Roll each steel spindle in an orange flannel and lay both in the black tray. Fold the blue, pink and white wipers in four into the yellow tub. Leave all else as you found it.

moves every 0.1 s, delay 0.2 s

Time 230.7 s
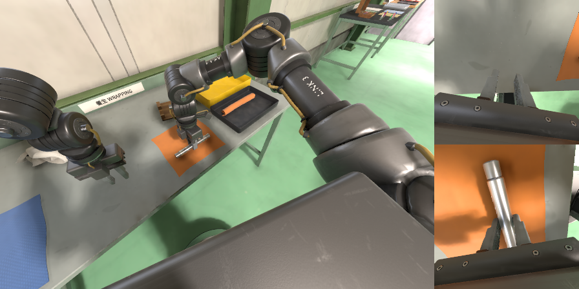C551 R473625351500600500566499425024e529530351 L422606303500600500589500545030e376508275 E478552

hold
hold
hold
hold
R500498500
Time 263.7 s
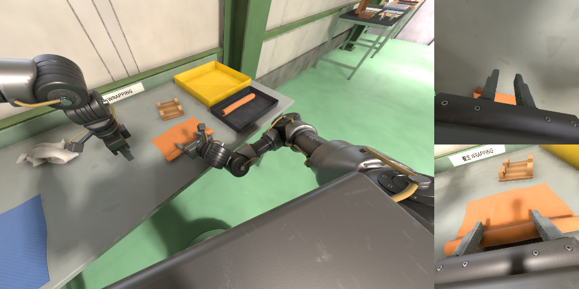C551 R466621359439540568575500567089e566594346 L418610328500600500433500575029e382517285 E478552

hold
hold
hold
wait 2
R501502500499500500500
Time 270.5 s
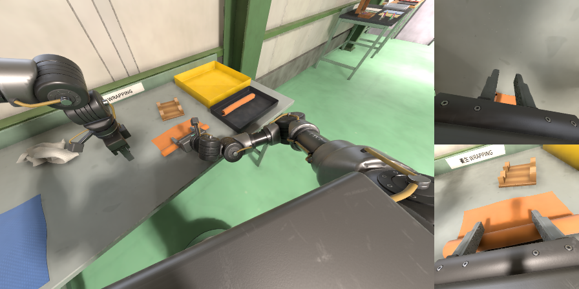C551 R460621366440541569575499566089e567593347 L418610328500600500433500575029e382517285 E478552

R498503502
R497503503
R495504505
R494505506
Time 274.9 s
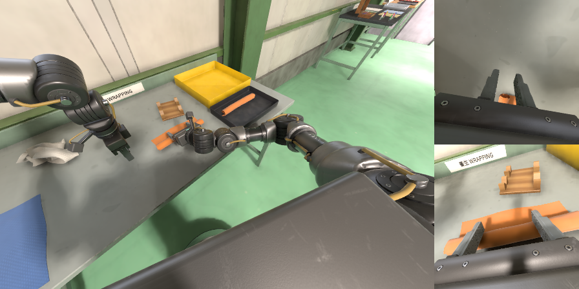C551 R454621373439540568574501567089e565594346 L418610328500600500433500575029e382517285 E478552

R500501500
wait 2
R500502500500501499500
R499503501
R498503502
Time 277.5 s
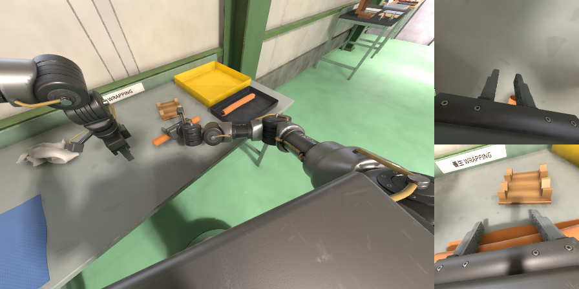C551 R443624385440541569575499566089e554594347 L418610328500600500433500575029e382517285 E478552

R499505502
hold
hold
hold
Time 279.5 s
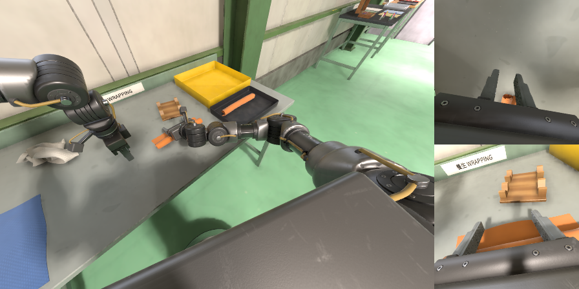C551 R447621381439541568575501566089e558594347 L418610328500600500433500575029e382517285 E478552

hold
R504498496500500500497
R507496492500500500493
R509495490
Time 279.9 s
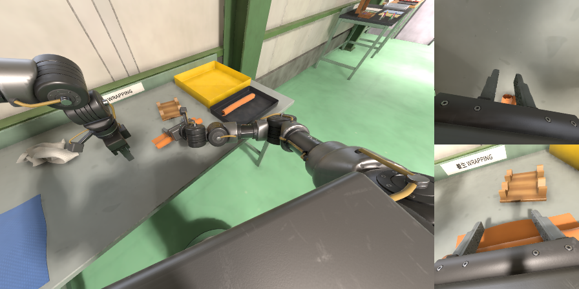C551 R447621380439541568575501566089e558594347 L418610328500600500433500575029e382517285 E478552

R509495491
R507499492
R506503492
R504503495
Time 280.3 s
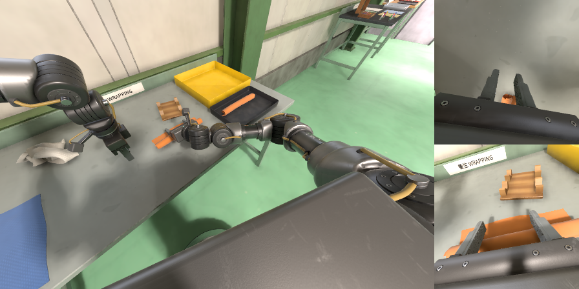C551 R451619376439540568575501566082e561594347 L418610328500600500433500575029e382517285 E478552

R502501499500500500497
hold
hold
hold
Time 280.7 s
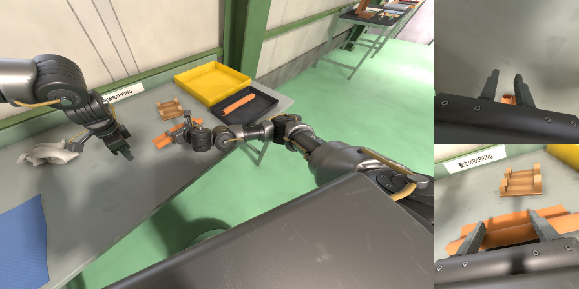C551 R452620375439541568575501566082e563594347 L418610328500600500433500575029e382517285 E478552

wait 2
R500501499
R500502499501499499500
R501502499
hold
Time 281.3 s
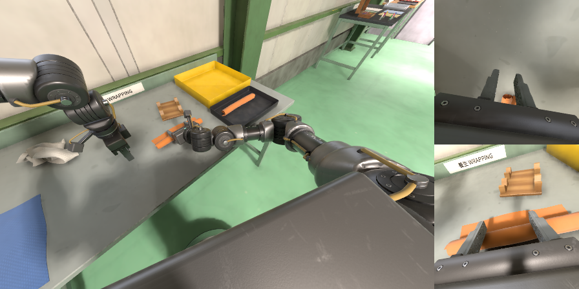C551 R452620375439541568575501566079e563594347 L418610328500600500433500575029e382517285 E478552

R501501499
R500501499
R499502500
R498502502
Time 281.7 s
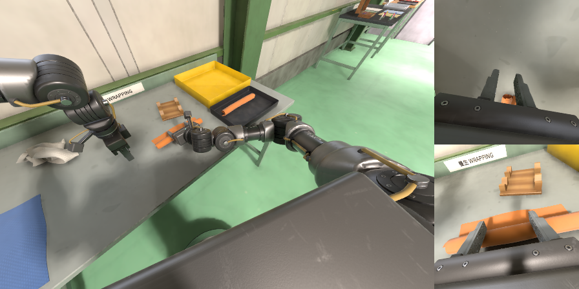C551 R453621374439541568574499567079e563594347 L418610328500600500433500575029e382517285 E478552

R497503504
R496504505
R495505506
R495505506
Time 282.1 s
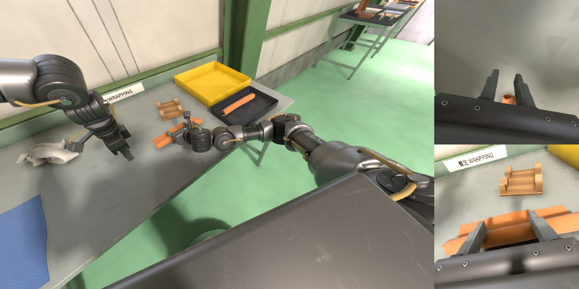C551 R451621376439540568574499567079e562594347 L418610328500600500433500575029e382517285 E478552

R495505506
R495505506
R494506507
R494507507
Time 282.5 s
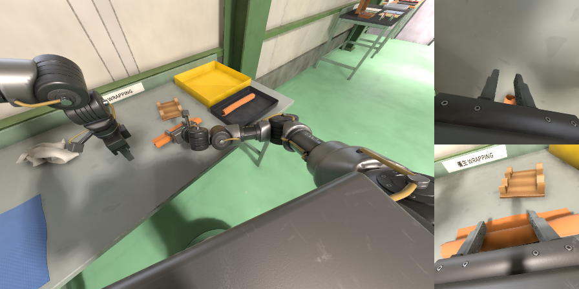C551 R449622378439540568574499567079e560594347 L418610328500600500433500575029e382517285 E478552

R494507507
R495507507
R494508507
R494508507
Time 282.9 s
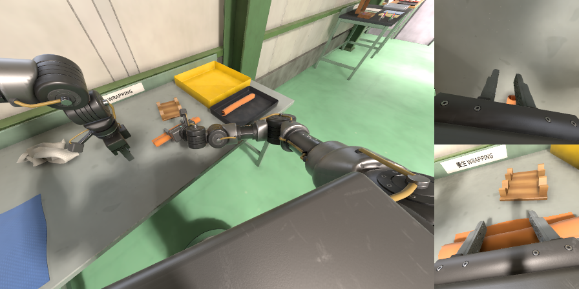C551 R447623381439540568574499567079e558594347 L418610328500600500433500575029e382517285 E478552

R495507507
R495507507
R494507508
R494507507
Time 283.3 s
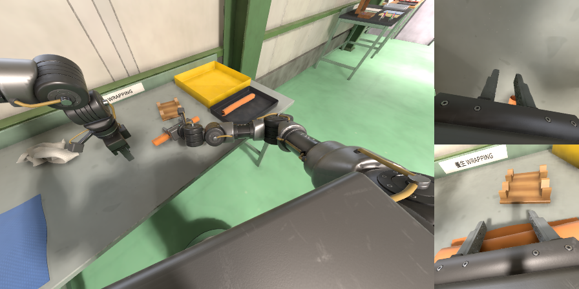C551 R444623384439540568574499567079e555594347 L418610328500600500433500575029e382517285 E478552

R495506507
R495506507
R494507507
R494507507
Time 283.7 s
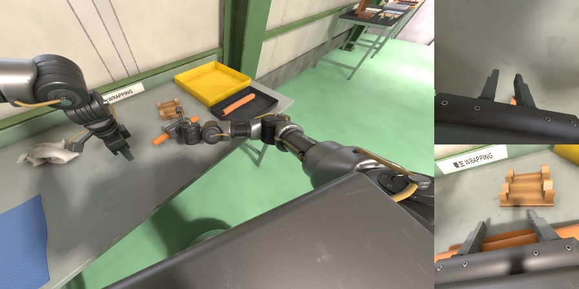C551 R442624387439540568574499567079e553594347 L418610328500600500433500575029e382517285 E478552

R495506507
R496505506
R496505506
R497505505
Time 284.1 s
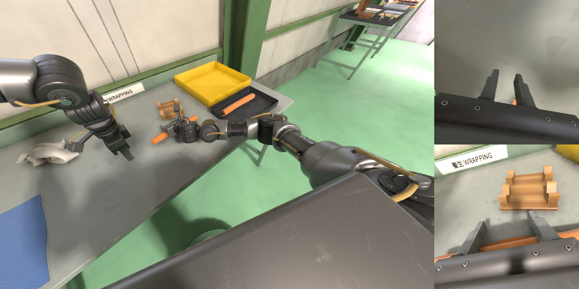C551 R439625389439541568574499567079e550594347 L418610328500600500433500575029e382517285 E478552

R498505503
hold
hold
hold
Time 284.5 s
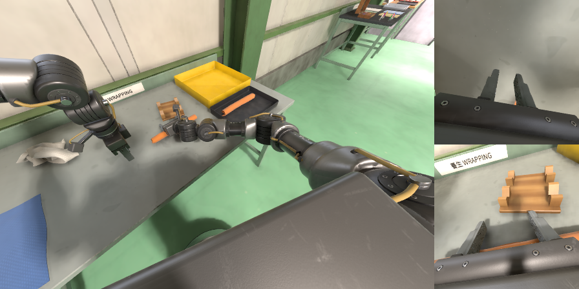C551 R438625391439541568574499567079e548593347 L418610328500600500433500575029e382517285 E478552

R499493502498502501500
R498483504496504501500
R500475502493507502500
R504475497490510503500
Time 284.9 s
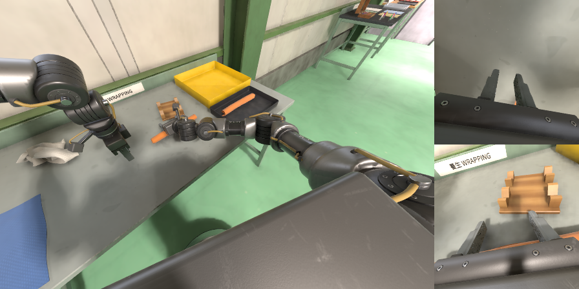C551 R438623391440542568576501565079e548593346 L418610328500600500433500575029e382517285 E478552

R507481494488513503500
R507489494487513503496
R508495495487513502500
R508497494488513502494
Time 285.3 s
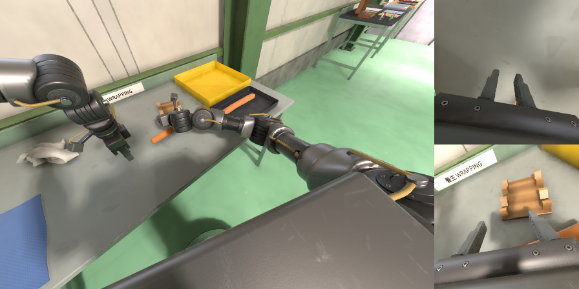C551 R439615390449550570584513552079e544595345 L418610328500600500433500575029e382517285 E478552

R508498493488513502500
R508498493487513503500
R508497493487513503500
R508497493488513502495
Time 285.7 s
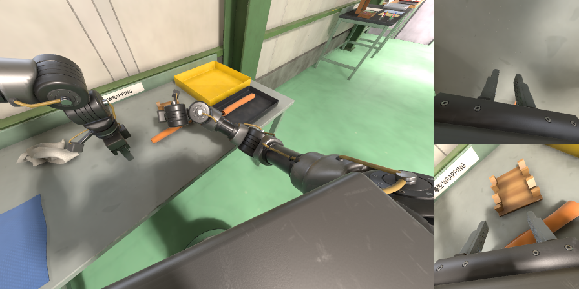C551 R443613387460561568592524532072e535604337 L418610328500600500433500575029e382517285 E478552

R507498493488513502500
R507498492488513502500
R508497492488513502500
R508497492488513502495
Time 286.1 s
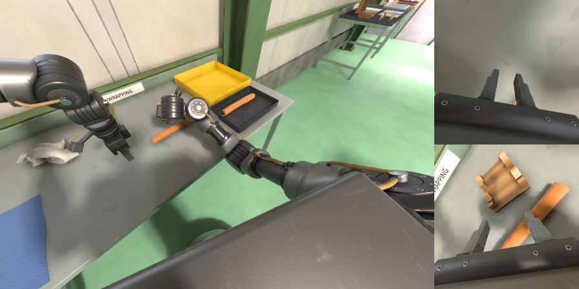C551 R446612385469572562594532510067e523610327 L418610328500600500433500575029e382517285 E478552

R507497492487513503500
R507497492487514503500
R507497491488513502500
R506497492488513502495
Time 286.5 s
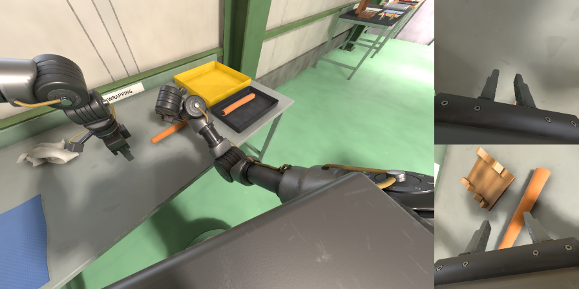C551 R449611381477582553593535486062e513610319 L418610328500600500433500575029e382517285 E478552

R503500495488513502500
R500503498487513502497
R498505499487513503500
R498506500488513503497e496492505
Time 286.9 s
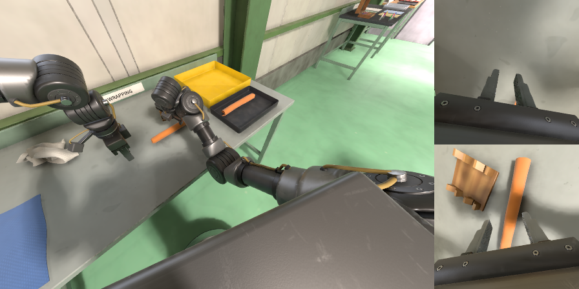C551 R451611379483590541586533462054e506608317 L418610328500600500433500575029e382517285 E478552

R497505500488513502500e498492506
R497506500488512502497e497491506
R497505500488512503500e496491504
R497506500490510503500
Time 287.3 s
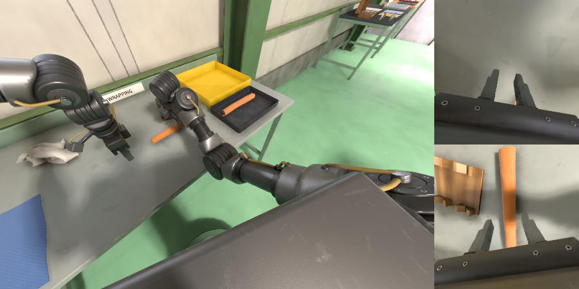C551 R450613378486595527576527441048e504603318 L418610328500600500433500575029e382517285 E478552

R497509501493507502500
R498511501496504501500
R500508501
R500503501500501500500
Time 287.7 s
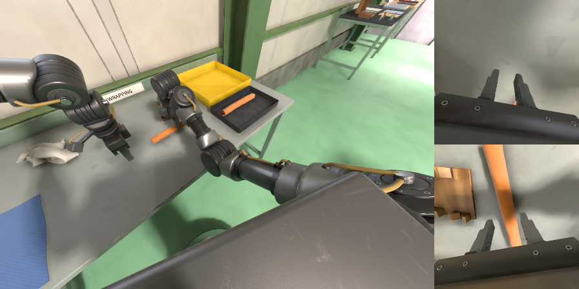C551 R449617379486598516567521429048e502600320 L418610328500600500433500575029e382517285 E478552

hold
hold
R500503500
R500505500500500499497
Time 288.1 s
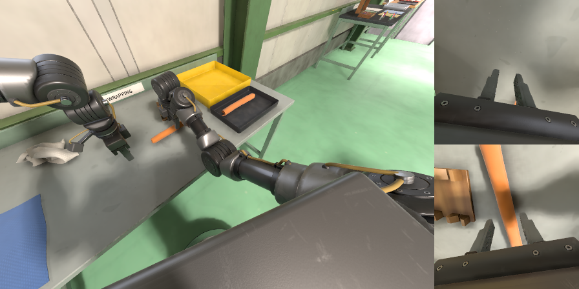C551 R449618379486598515566521428048e502601320 L418610328500600500433500575029e382517285 E478552

R499508501499499499500
R498510501499499499500
R498511501
R499511501499499499500
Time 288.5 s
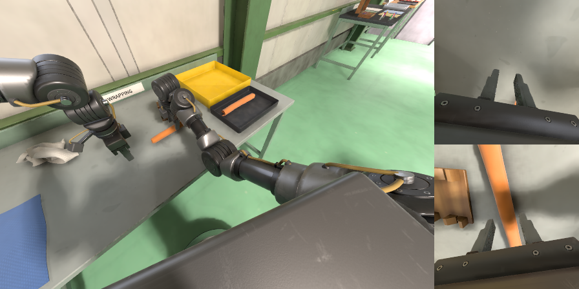C551 R448621379487598515567520428045e503601320 L418610328500600500433500575029e382517285 E478552

R499510501
R499509501
R499507500500500499500
R500504500
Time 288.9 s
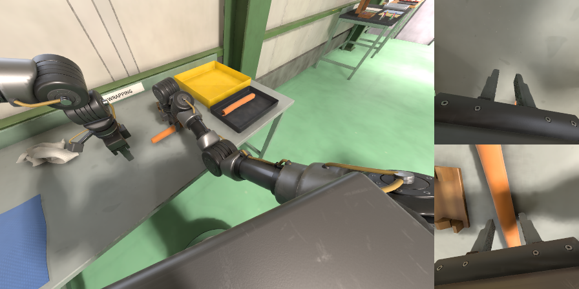C551 R448625380488598513568518429045e503601320 L418610328500600500433500575029e382517285 E478552

R500502500
hold
R500500500
hold
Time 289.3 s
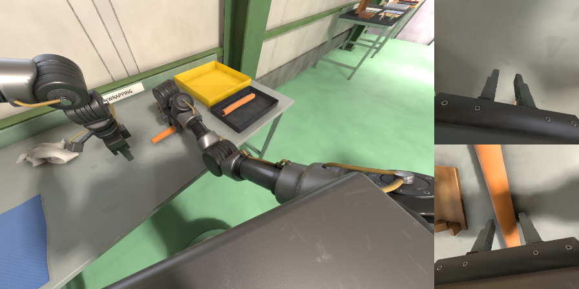C551 R448627380489598513568517429045e503601320 L418610328500600500433500575029e382517285 E478552

R500499500500500500460
R500500500500500500460
R500500500500500500460
hold
hold
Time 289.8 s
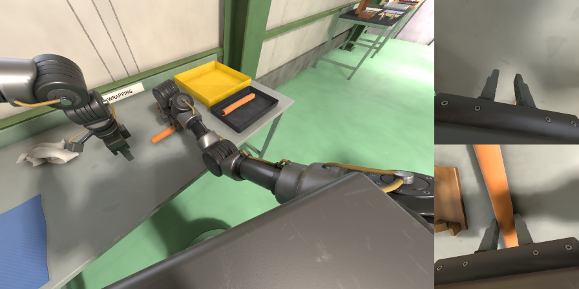C551 R448627380489598513568517429027e503601320 L418610328500600500433500575029e382517285 E478552

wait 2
R501494499503500503500
R501488499506500506500
R502480499509500510500
R505475499511501512500
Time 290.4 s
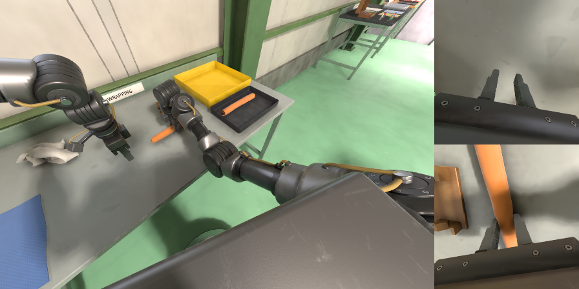C551 R448626379486598516567521429027e504602319 L418610328500600500433500575029e382517285 E478552

R515474501512501512500e515522490
R525478506511501511500
R535484512510500509500
R541489516509500508500
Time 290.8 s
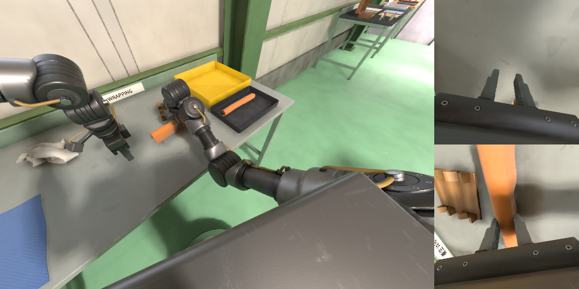C551 R452617380471591531562542433027e508610315 L418610328500600500433500575029e382517285 E478552

R543492517508500507500
R543492517508500507500
R544493518507500506500e508509494
R543494519505501504500e510505501
